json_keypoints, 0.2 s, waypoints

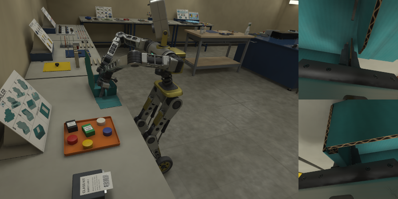R 489 -246 21, 44 1 -90, -6 100 -2, 15. L 510 1 17, 30 0 -95, 0 100 0, 2. Base. Camera 705 1222 708, -38 -78 -50, -92 39 9
{"right": {"points": [435.7, -247.0, 128.6, 489.9, -263.5, 21.4, 487.8, -228.8, 20.6]}, "left": {"points": [473.9, 1.8, 131.6, 509.6, 12.5, 17.0, 509.6, -10.0, 17.0]}, "base": [0.0, 0.0, 0.000]}

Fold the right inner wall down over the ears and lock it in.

{"right": {"points": [436.0, -241.4, 128.9, 493.4, -262.5, 23.7, 491.3, -222.8, 22.2]}, "left": {"points": [474.8, 3.4, 119.0, 509.3, 15.1, 4.0, 509.2, -8.8, 4.1]}}
